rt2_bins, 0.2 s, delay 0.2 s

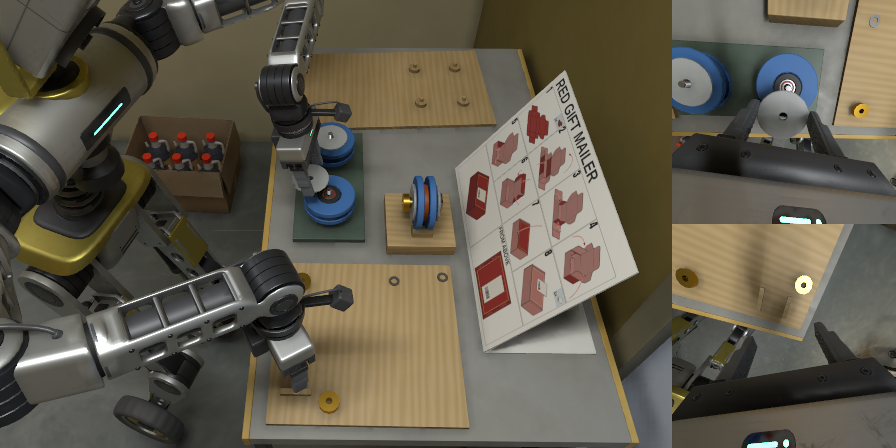R 481 -198 142, 0 0 -100, 76 -65 0, 81. L 378 161 115, 20 4 -98, 17 -99 0, 67. Base. Camera 665 -483 909, -21 56 -80, 94 35 0

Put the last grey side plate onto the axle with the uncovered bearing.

0 128 128 128 128 128 128 67 138 130 124 128 128 128 111 128 128 128
